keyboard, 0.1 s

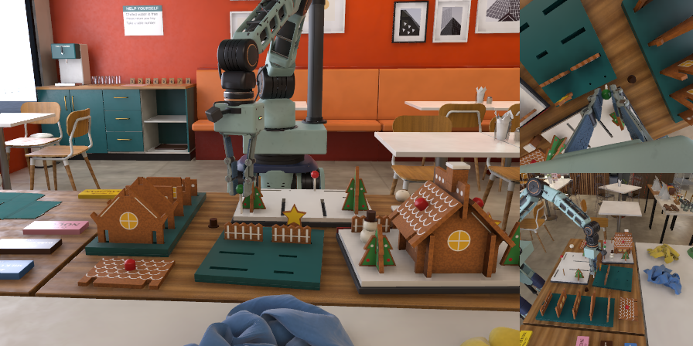R -45 273 987, 0 100 0, -93 0 36, 19. Base. Camera 382, 0 24 97, 100 1 0

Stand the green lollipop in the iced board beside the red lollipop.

> d7 r13 w16 e2 x19
